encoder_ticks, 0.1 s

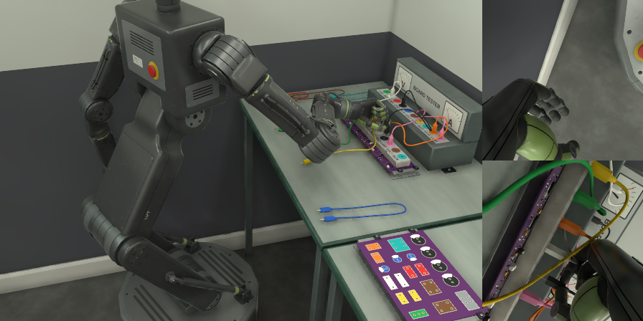R joints 35 35 -57 90 -32 -81 11, 567 -356 885, 23 -95 -23, 97 24 -2, 1, tips 18 35 107, 18 56 109, 6 45 62, -10 43 55, -22 42 51. L joints -34 11 -1 44 9 -29 37, -161 304 439, -69 -32 -65, -40 -58 71, 36, tips 15 -21 124, 21 -72 126, 4 -73 125, -12 -73 122, -27 -75 109. Torso joints 445. Base. Camera -649 -1121 1668, 52 65 -55, 77 -63 -1
2443,2451,1394,3070,1689,1126,2172,1,18,35,107,18,56,109,6,45,62,-10,43,55,-22,42,51,1667,2171,2033,2553,2155,1716,2473,36,15,-21,124,21,-72,126,4,-73,125,-12,-73,122,-27,-75,109,445,0,0,2048

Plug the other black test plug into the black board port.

2445,2448,1398,3074,1705,1123,2159,0,19,45,102,20,45,103,6,45,62,-10,43,55,-22,42,51,1667,2171,2033,2552,2155,1717,2473,37,15,-21,125,21,-72,126,4,-73,125,-12,-73,122,-27,-76,110,445,0,0,2048
